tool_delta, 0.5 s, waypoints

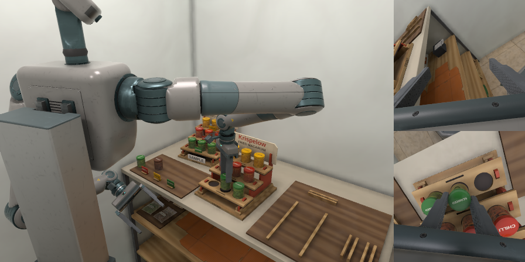R 111 621 982, 0 100 0, -29 0 96, 47. L -216 760 891, 77 44 -47, -64 50 -58, 128. Base. Camera 1629, -1 38 92, 100 2 0

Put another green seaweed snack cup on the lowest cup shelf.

R500501508500500500495 L500500500500500500500 B500500500
